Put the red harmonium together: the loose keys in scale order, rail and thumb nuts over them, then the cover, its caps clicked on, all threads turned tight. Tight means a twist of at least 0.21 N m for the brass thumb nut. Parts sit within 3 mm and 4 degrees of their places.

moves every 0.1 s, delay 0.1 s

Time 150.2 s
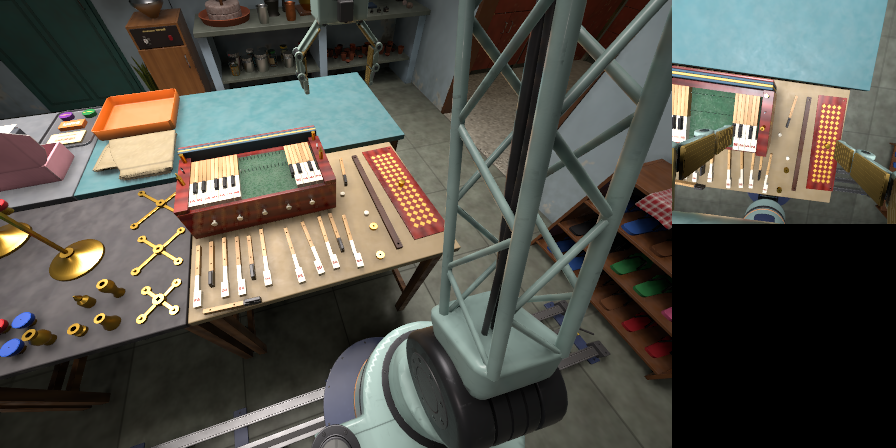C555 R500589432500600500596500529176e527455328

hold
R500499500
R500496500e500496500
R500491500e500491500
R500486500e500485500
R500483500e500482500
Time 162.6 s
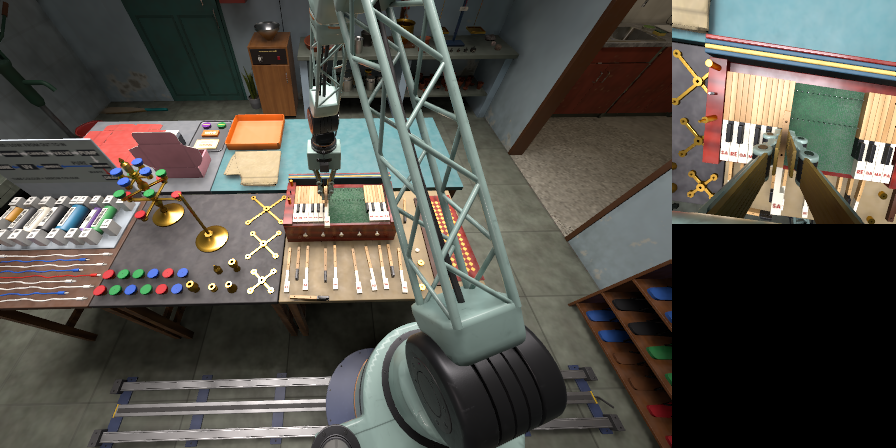C555 R489697432500600497600500503011e506509383

R507510528
R504513514
R501511505
hold
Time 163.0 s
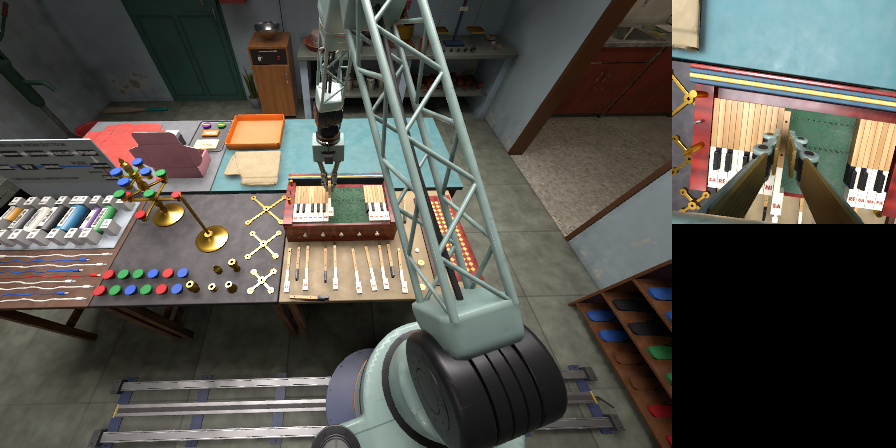C555 R491701442500600498600500503011e508514387

hold
hold
hold
R500503500
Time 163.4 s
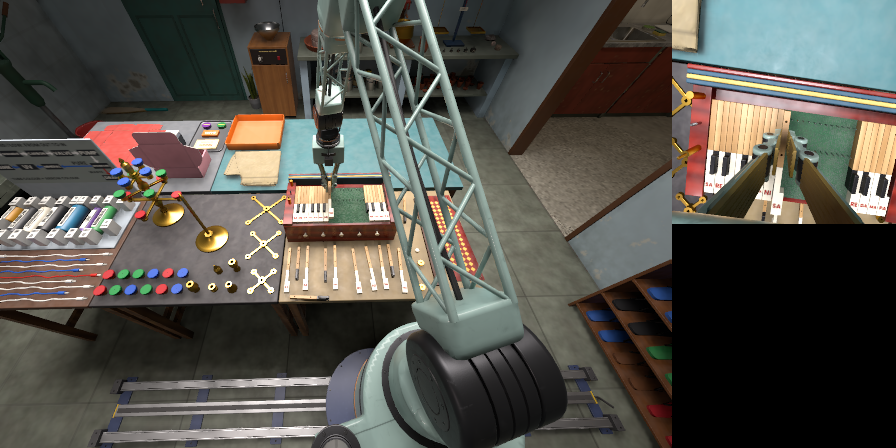C555 R491702442500600500600500503011e507515387

R500505500
R500506500
R500505500
R500505500
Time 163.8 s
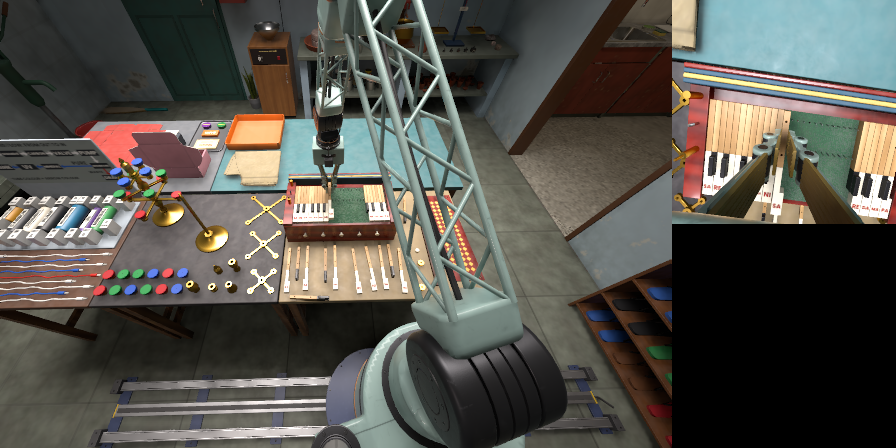C555 R491704442500600499600500503011e507516388

R500505500
R500505500
R500504500
R500504500
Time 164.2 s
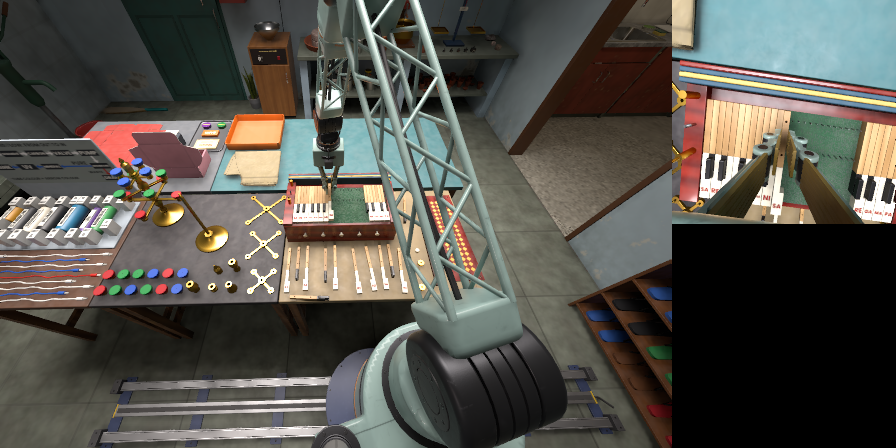C555 R491706442500600500600500503011e507518389

R500503499
R499502499
R499502500
R500501500
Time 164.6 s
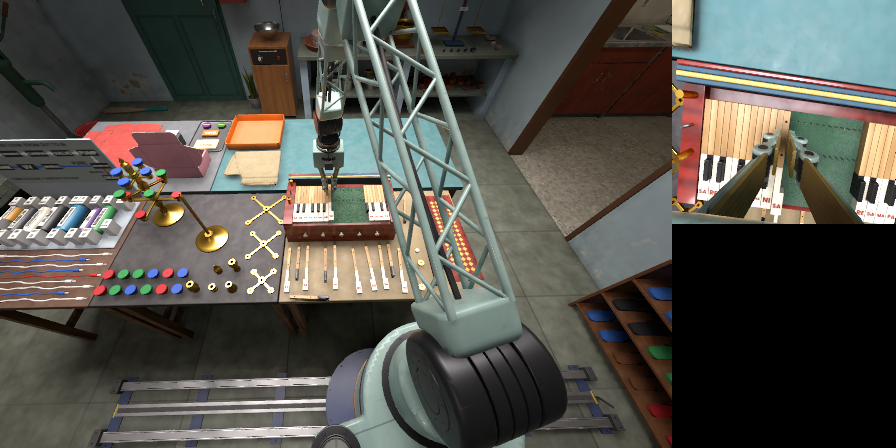C555 R491707442500600500600500503011e506519389

hold
hold
R500500500500500500511
hold
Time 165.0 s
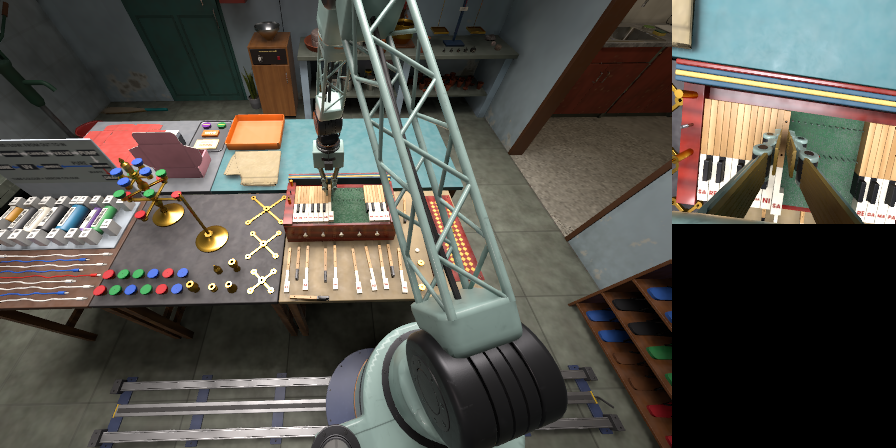C555 R491707442500600500600500503011e507519389

hold
hold
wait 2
R500498500
R500494500
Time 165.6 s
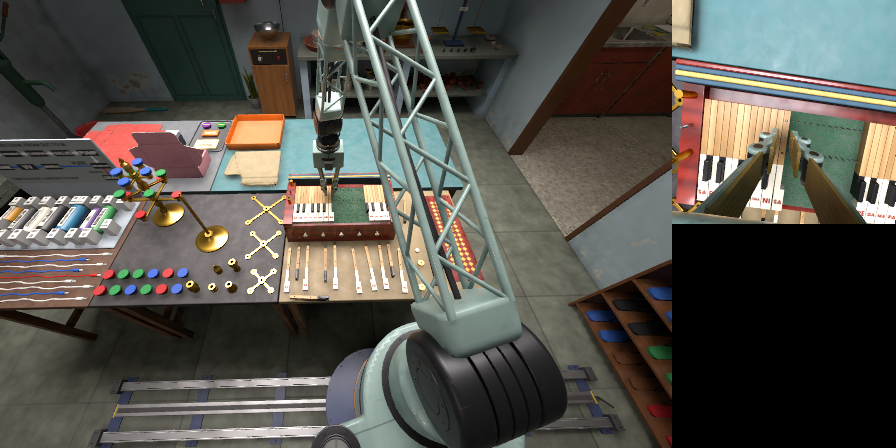C555 R491707442500600500600500503022e507519389

R499488498
R497484495
R493485488
R487490476
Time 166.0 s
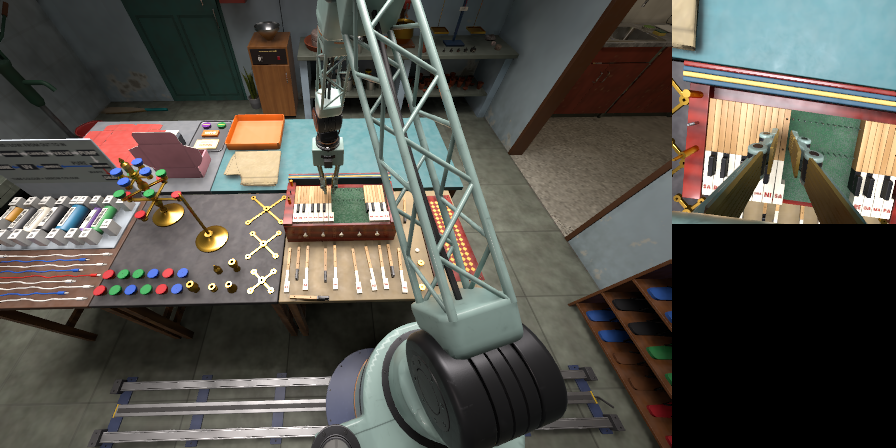C555 R491703441500600500600500503022e507515387

R481497464
R476500455
R473501450
R473501449
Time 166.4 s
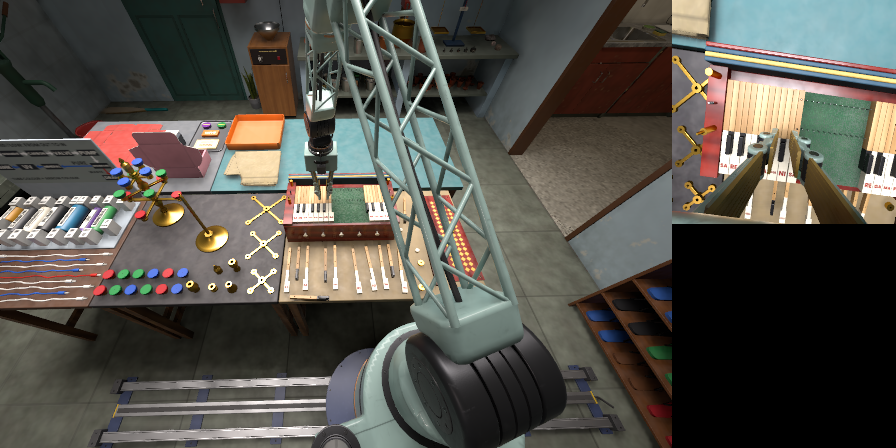C555 R482701425500600501600500503022e497508379

R473502450
R473502449
R473506449
R474510450
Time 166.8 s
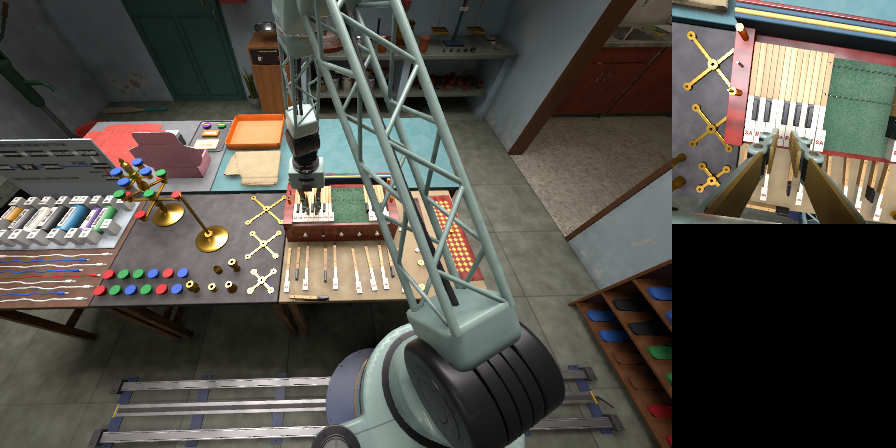C555 R472702407500600501600500503022e488505373

R475518453
R477527457
R481536463
R485544472
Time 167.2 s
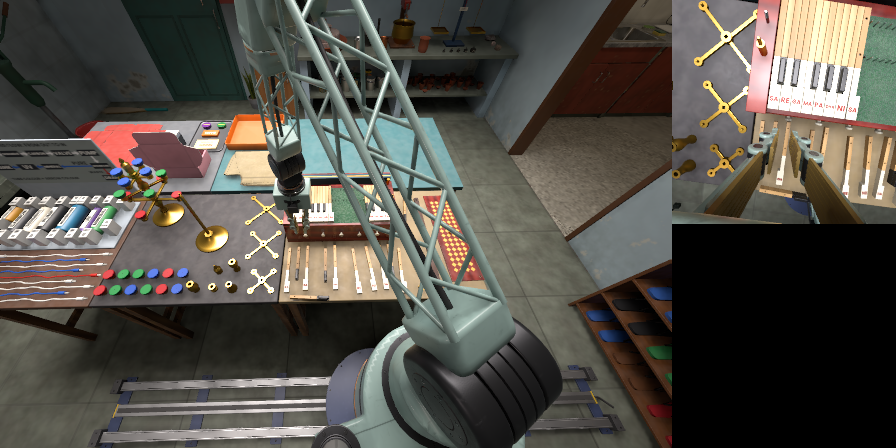C555 R462709387501600501600499503022e473508367

R490549480
R494550488
R497542495
R499529499
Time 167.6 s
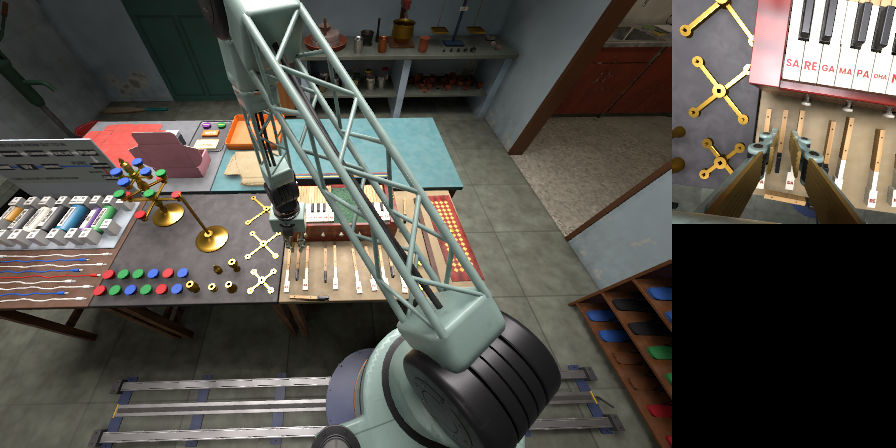C555 R457728377501600499600499503022e461525371

R500517500
R500508500
R500502500
hold
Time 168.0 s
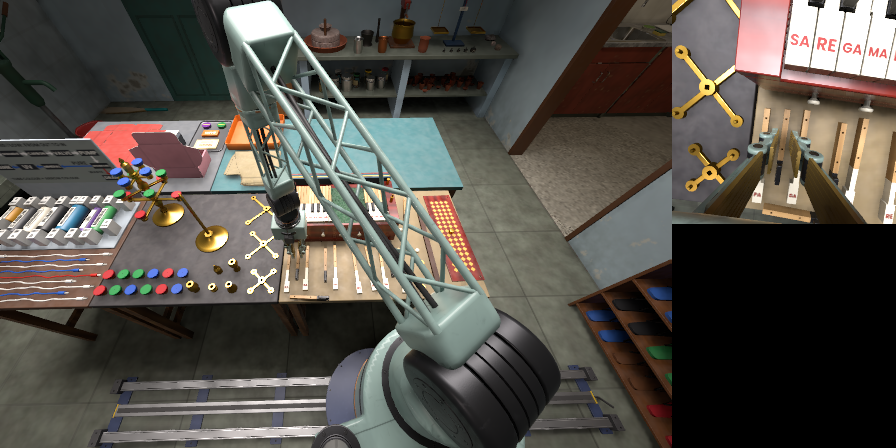C555 R457737377500600500600500503022e459534374

hold
hold
R500506500
R500512500
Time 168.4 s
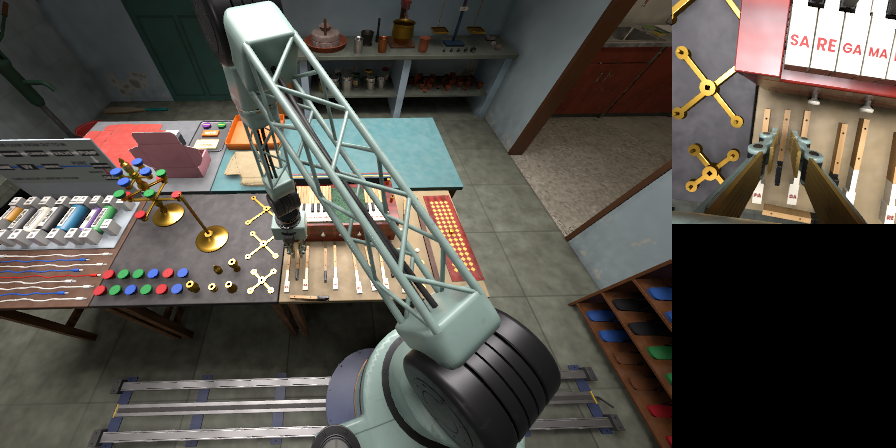C555 R456737377500600500600500503022e458535375

R500515501
R500511501
R500505500
hold
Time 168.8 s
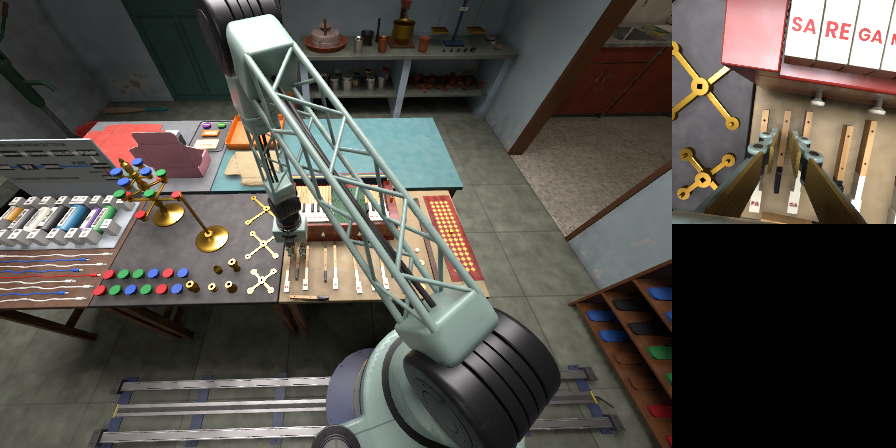C555 R457742377500600500600500503022e458539376

R500500500
R500500500500500500478
hold
hold
hold
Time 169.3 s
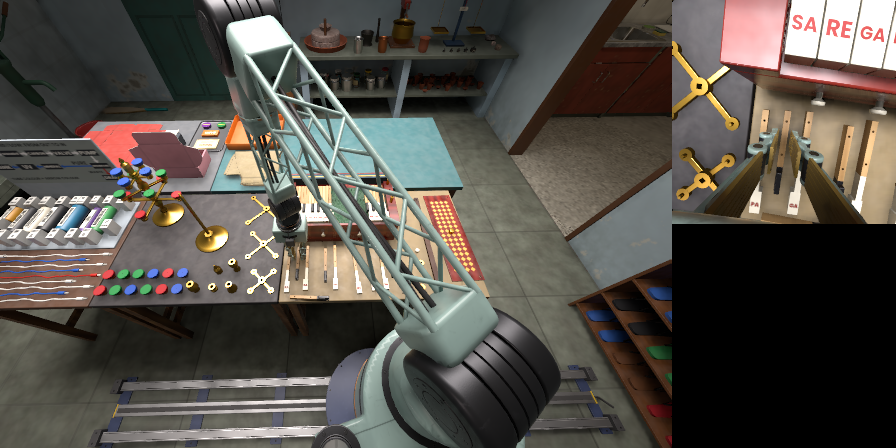C555 R457742377500600500600500503022e458539376

hold
hold
R500498500
R500490500
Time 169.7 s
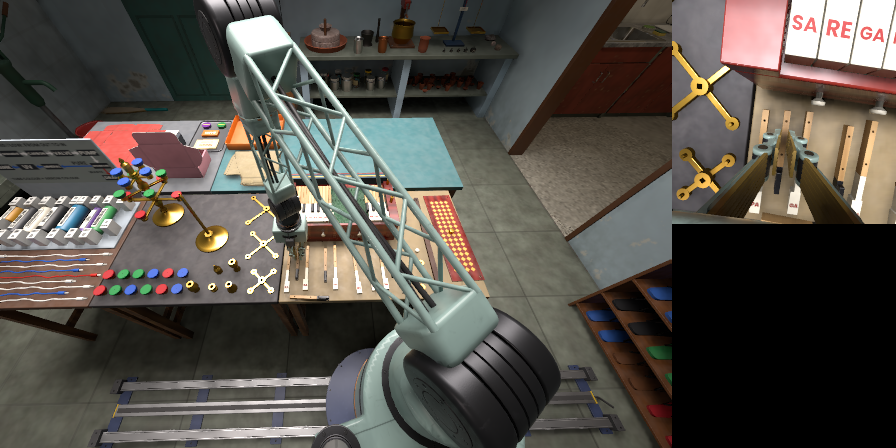C555 R457742377500600500600500503011e458539376

R500479500
R500464500
R501453500500500500500
R502446501
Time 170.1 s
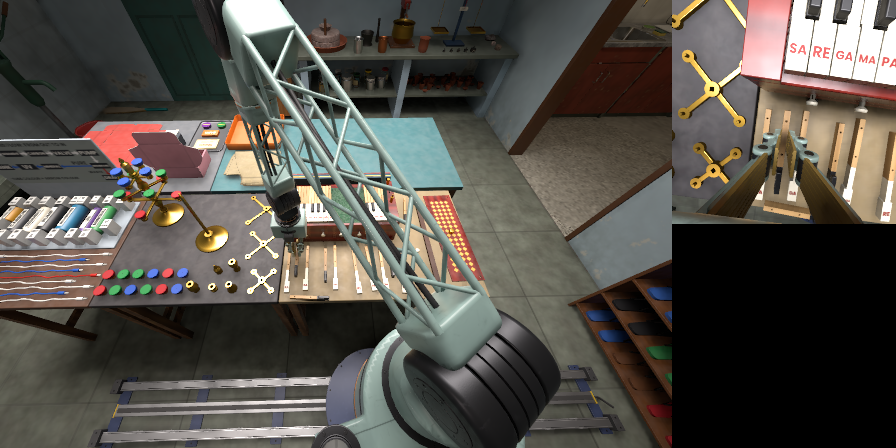C555 R457731377500600500600500503011e460531373

R503444504
R507446512
R513450521
R520462534
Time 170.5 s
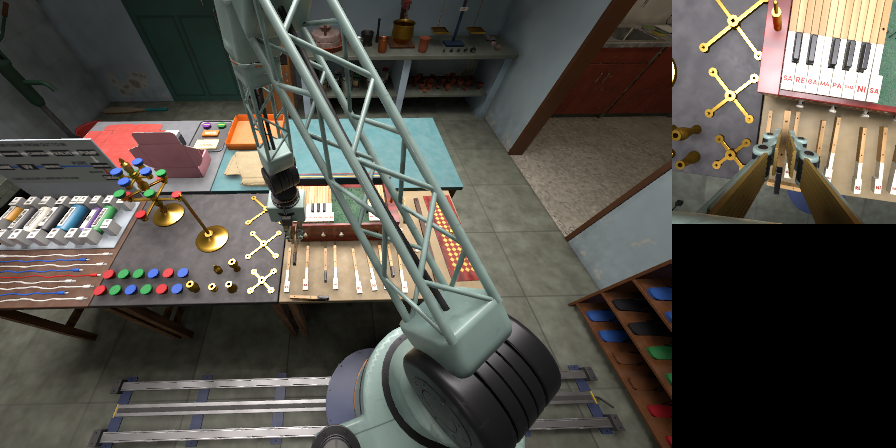C555 R459708381499600501600501503011e468509365

R524475543
R528488550
R530496551
R530500551
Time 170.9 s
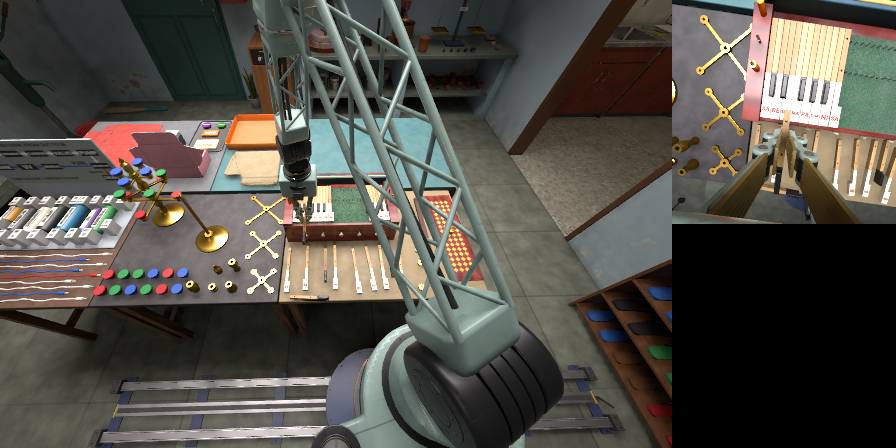C555 R470699401499600498600501503011e487502370

R530501551
R531501552
R531501552
R530501551
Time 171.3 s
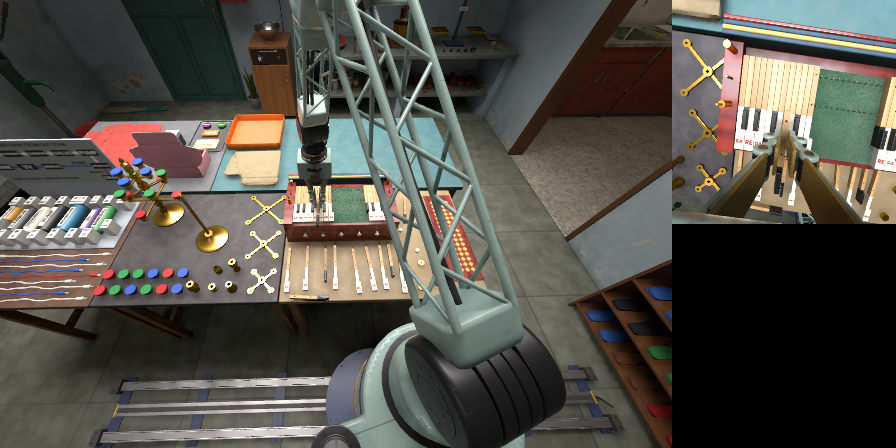C555 R482699422499600498600501503011e500506379

R529501550
R526501544
R521503534
R512509521
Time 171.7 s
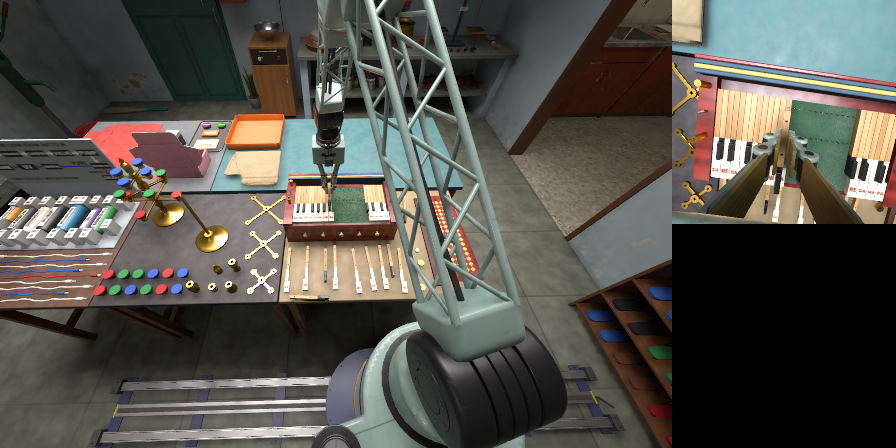C555 R493699440499600498600501503011e509512385

R506512510
R502509503
R500504500
hold
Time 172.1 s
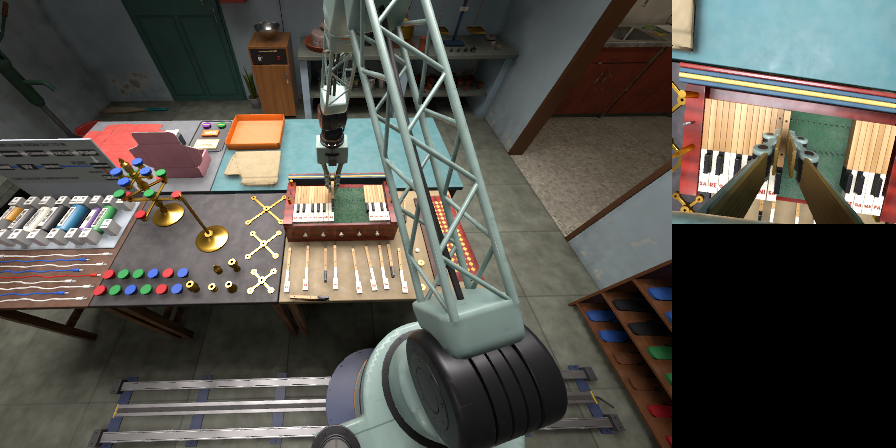C555 R495702442500600500600500503011e510514387

hold
hold
R500502500
R500504499
R500506499
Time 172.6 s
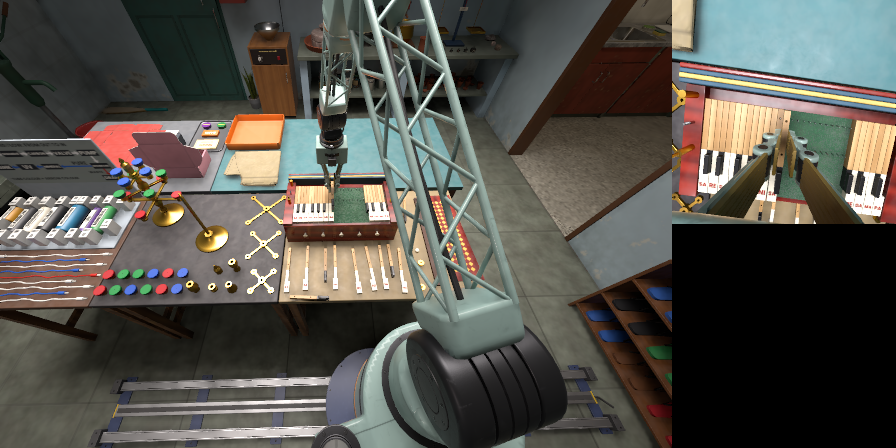C555 R494703442500600500600500503011e509515388

R500506500
R500505500
R500505500
R500504500
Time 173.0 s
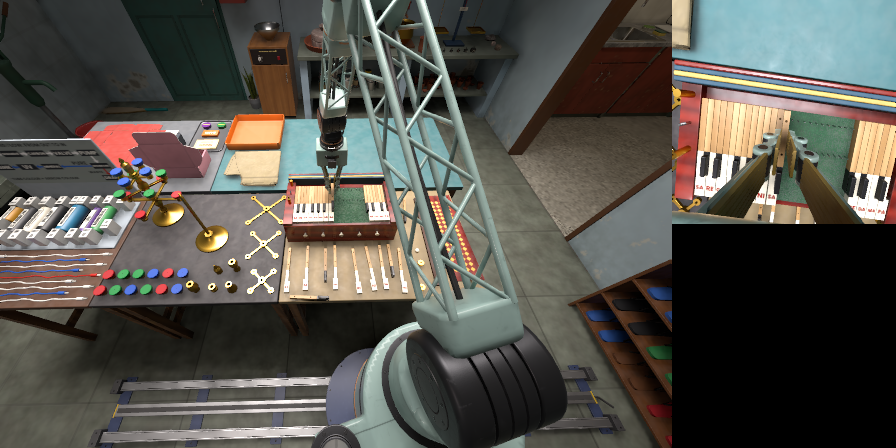C555 R494705442500600500600500503011e509516388

R500504500
R500504500
R500503500
R500502500
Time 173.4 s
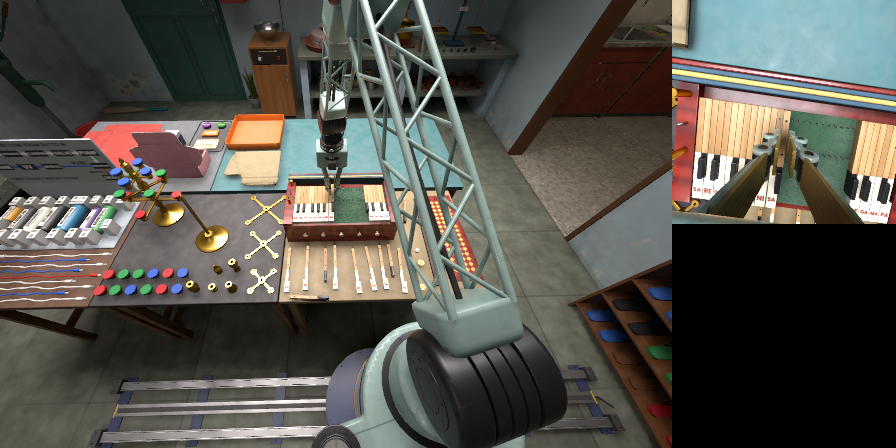C555 R494707442500600500600500503011e509518389

R500501500
hold
hold
R500500500500500500511
hold
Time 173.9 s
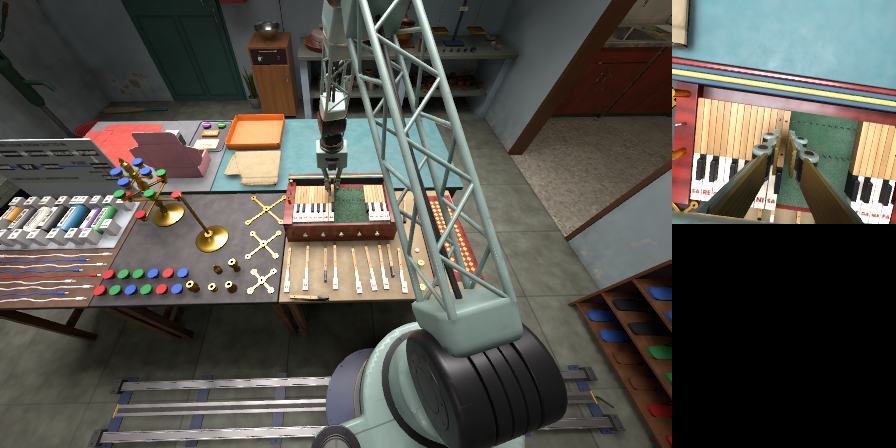C555 R494707442500600500600500503011e509518389

hold
hold
hold
hold
R500498500
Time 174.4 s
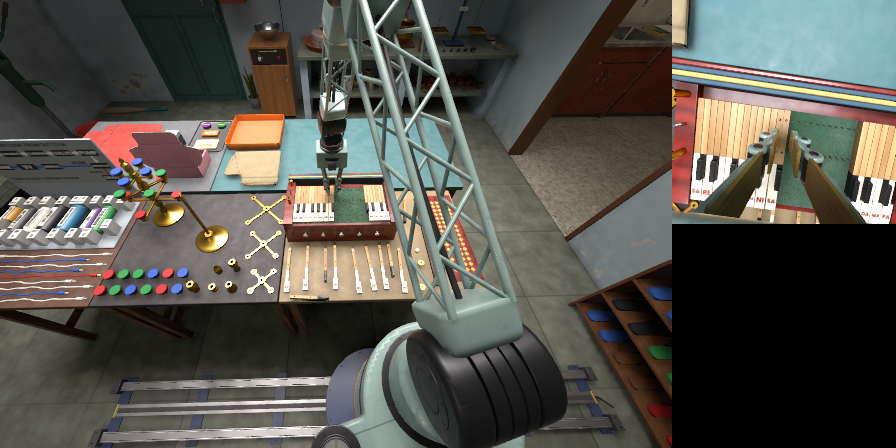C555 R494707442500600500600500503022e509518389

R500493500
R500488498
R501484495
R505485486
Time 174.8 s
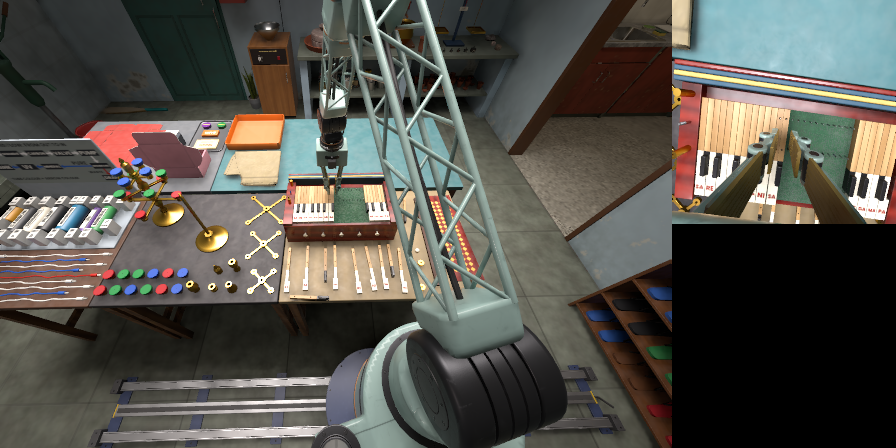C555 R495703441500600500600500503022e509514387

R510491474
R514497462499499500500
R517500454499498500500
R519501448499498500500
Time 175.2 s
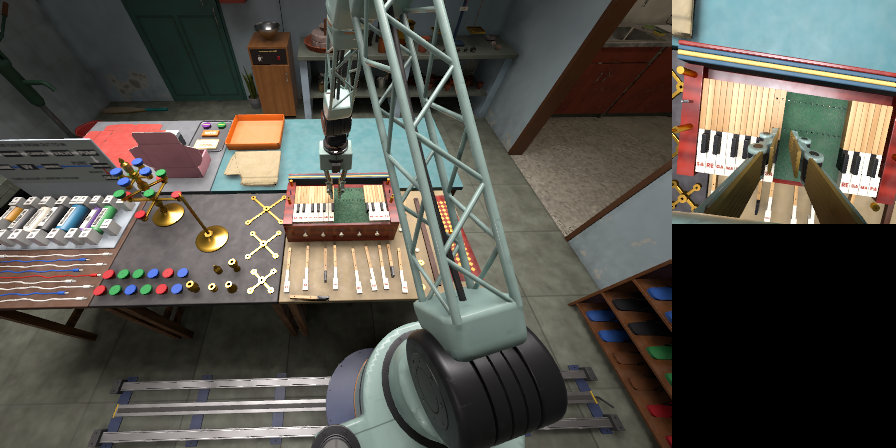C555 R500701427500600501600500505022e512507383

R520501446
R520502447498498499500
R519504447498498499500
R519507447
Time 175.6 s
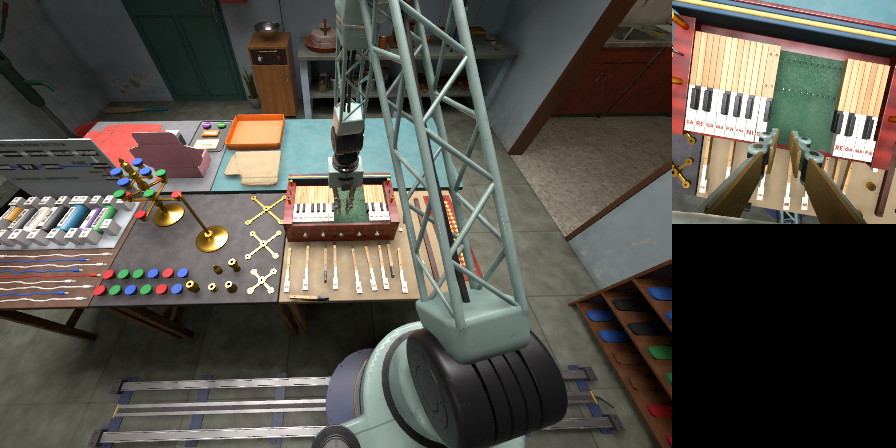C555 R508702405499600502600500507022e515502380

R519512448498499499500
R518520452498498500500
R516529456
R514537463
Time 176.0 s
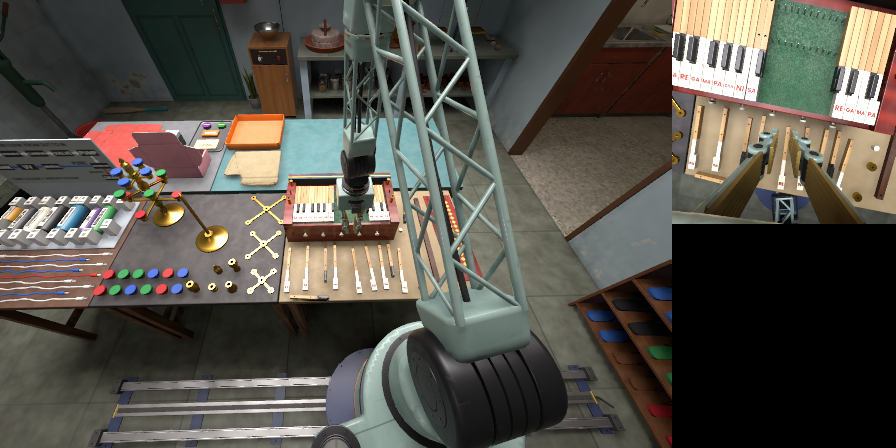C555 R516709385499600502600501509022e516507384

R511545470498499499500
R507548480
R504548489
R502539496
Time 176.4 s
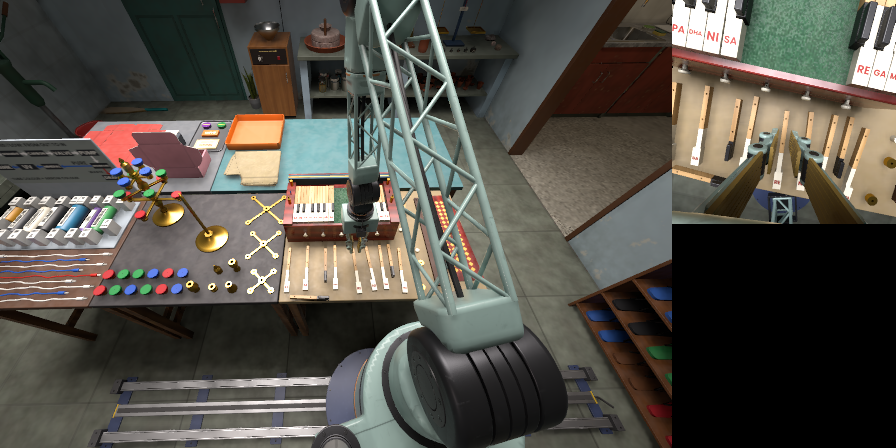C555 R519729376500600500599500510022e515528396

R500527498
R500515499
hold
hold
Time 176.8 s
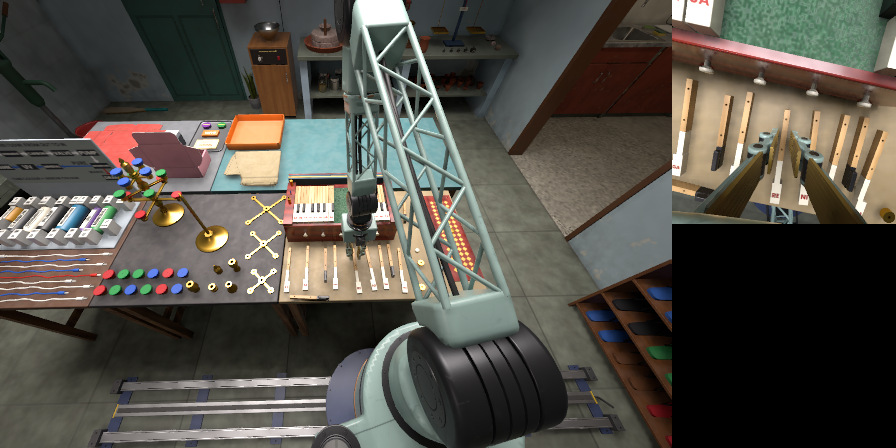C555 R519737375500600500599500510022e514536400

hold
hold
R500507500
R500512500
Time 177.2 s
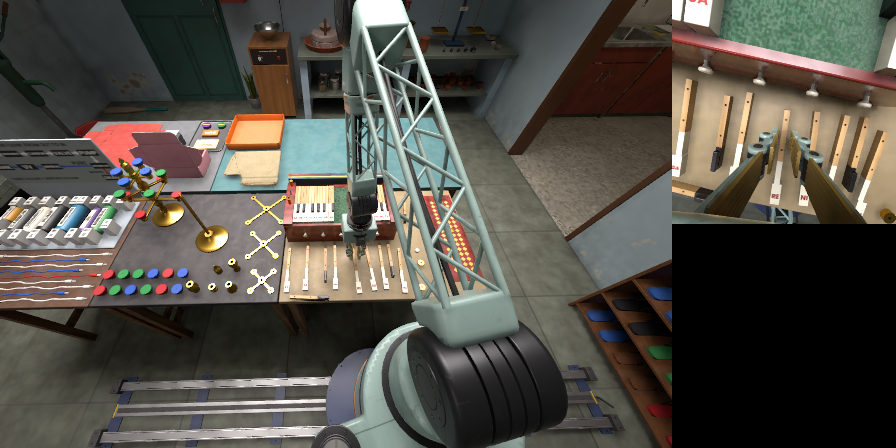C555 R519737375500600500599500510022e514538400

R499514500
R500510500
R500505500
hold
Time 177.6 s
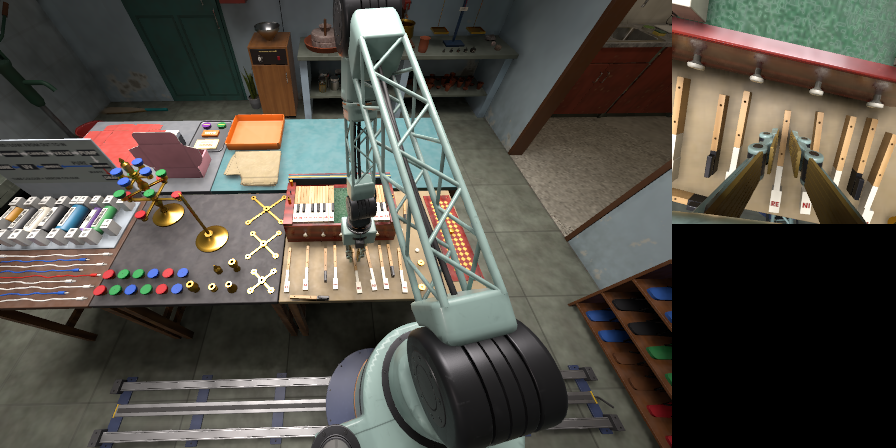C555 R519742375500600500599500510022e513542402

R500500500
R500500499500500500478
hold
R500500500
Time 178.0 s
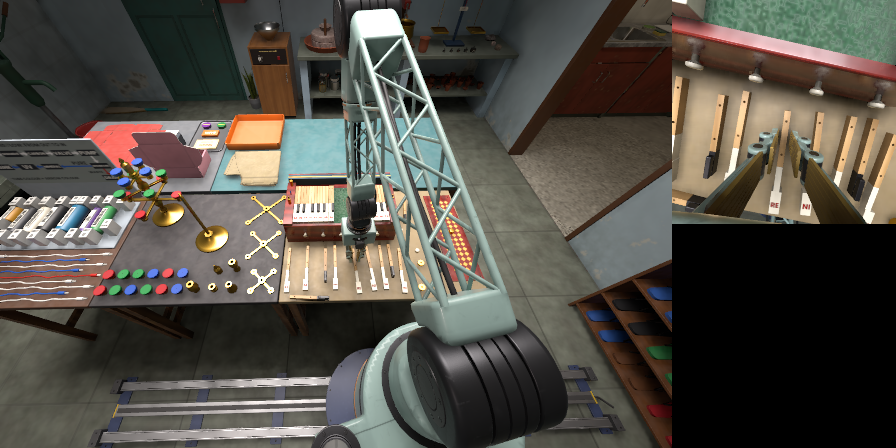C555 R519742375500600500599500510022e513542402

hold
hold
hold
R500497500
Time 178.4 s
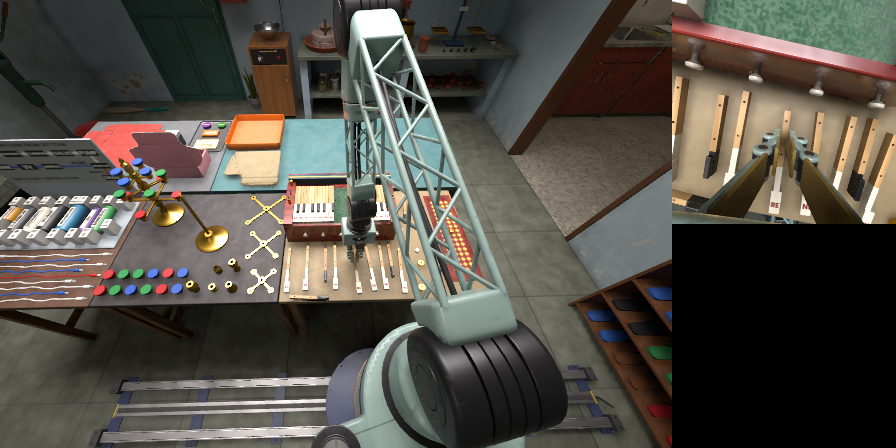C555 R519742375500600500599500510011e513542402

R500491500
R500486500
R500485500
R500479501
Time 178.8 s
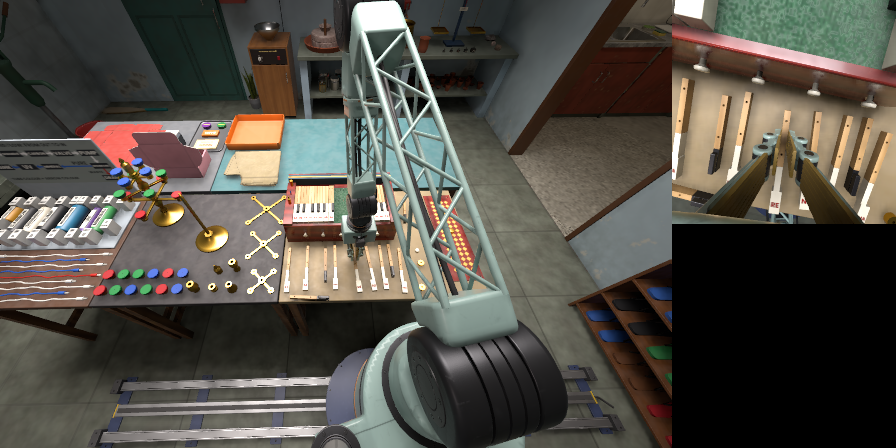C555 R519737375500600500599500510011e514537400

R499468502
R498456504
R498450507
R496448513499501500500
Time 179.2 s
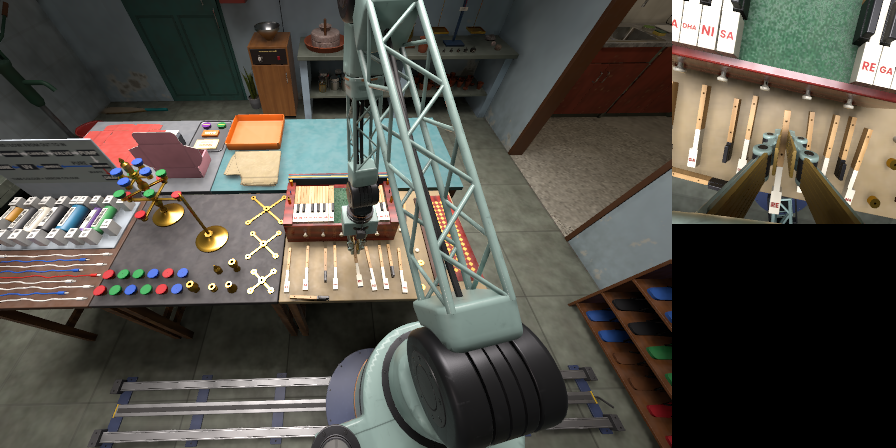C555 R519723376500600500599500510011e515525395

R494449520
R492454527
R490461534500501500500
R487469541500501500500
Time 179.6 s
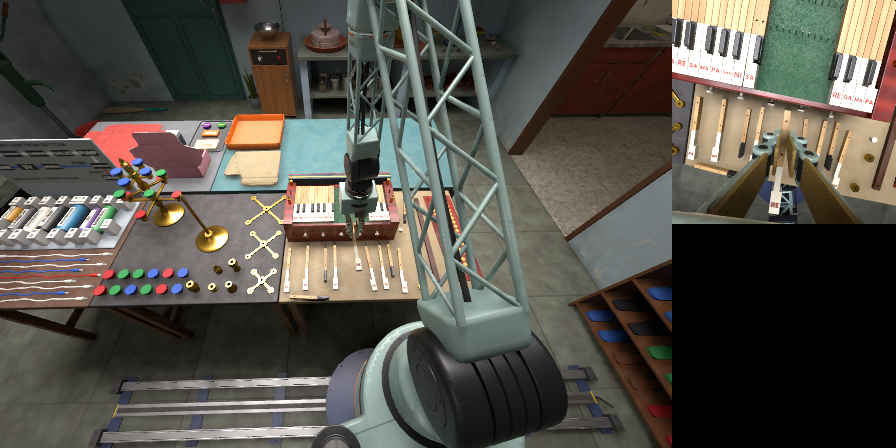C555 R516703385500600500600500509011e517503381

R485479547500501500500
R483488551
R483497553501501501500
R483502553502502501500
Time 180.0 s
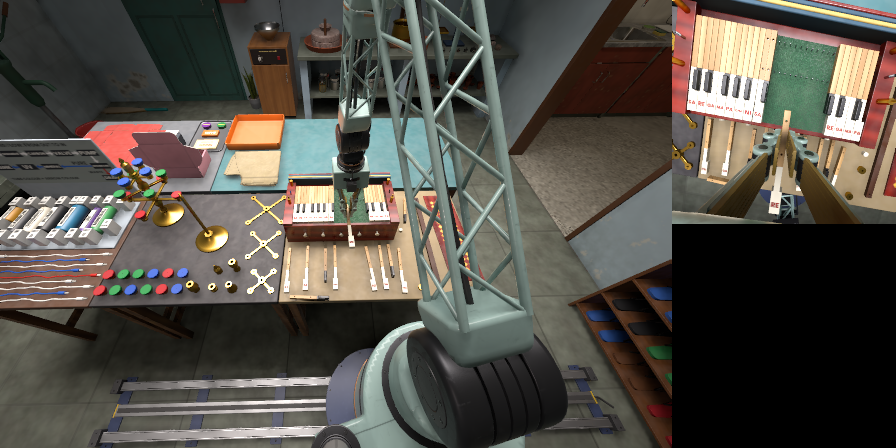C555 R510695405500600498600500508011e517496376

R484506553
R484507553502502500500
R484506553
R485506549
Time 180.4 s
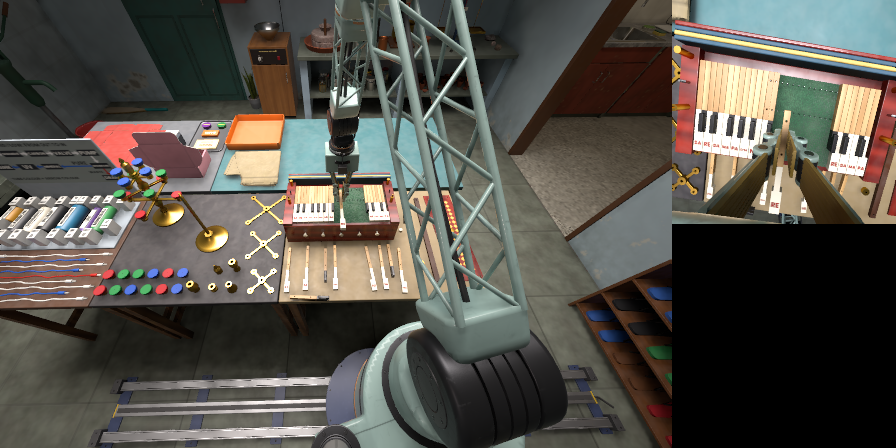C555 R502697429501600498600500504011e514506383

R487507541503501501500
R491509529
R495512516
R498511506
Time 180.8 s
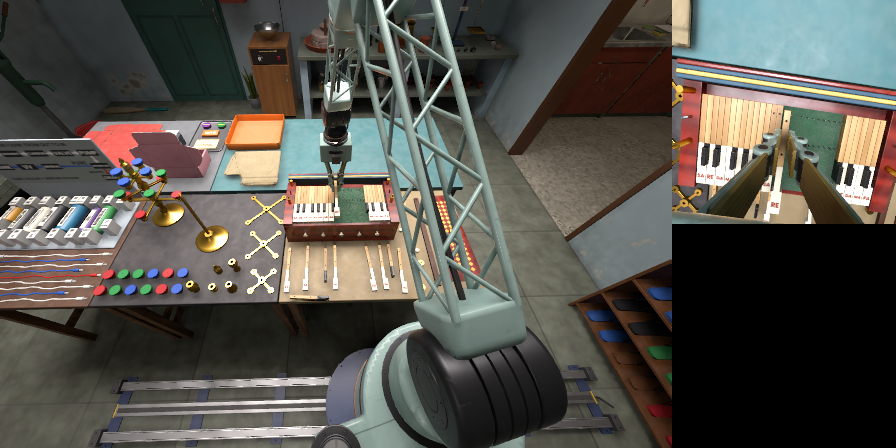C555 R498700442500600498600500504011e512512386

hold
R500502500
hold
hold
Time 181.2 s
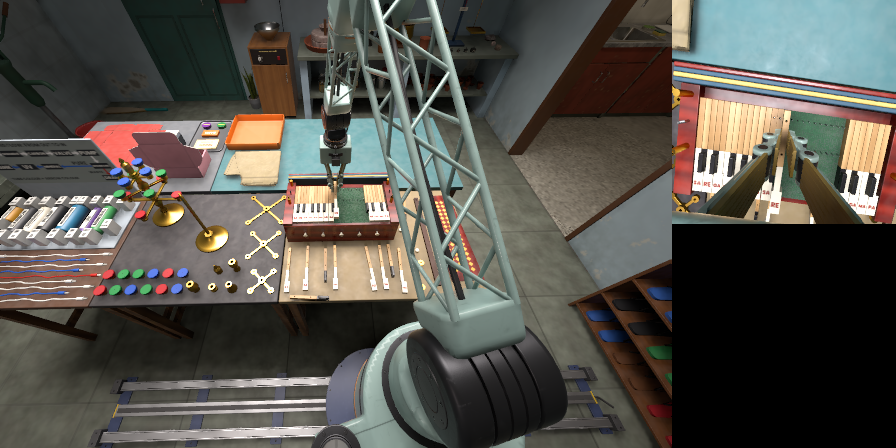C555 R498702443500600500600500504011e512514388

hold
hold
R501502499
R501504499
R501506499
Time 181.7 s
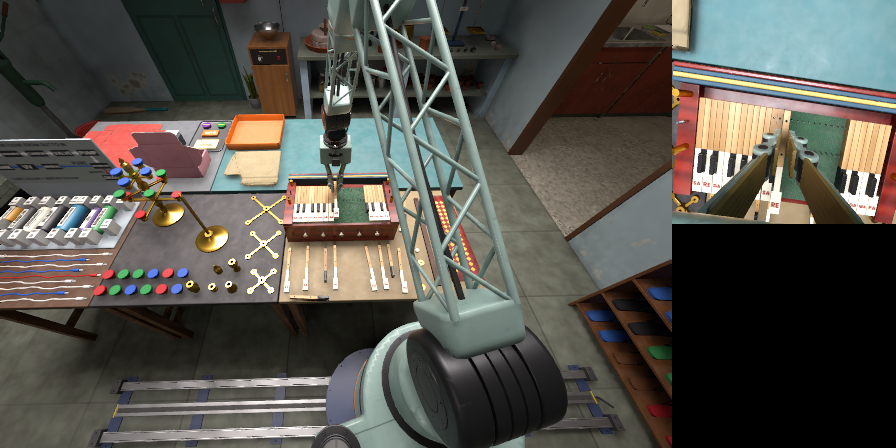C555 R498703442500600500600500504011e512514388

R500506500
R500505500
R500505500
R500504500
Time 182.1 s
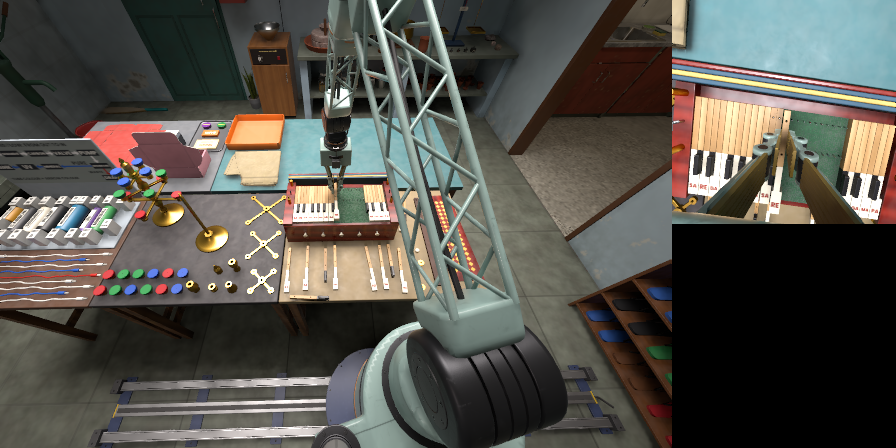C555 R498705442500600500600500504011e512516389

R499504500500501500500
R499503500
R499504500
hold
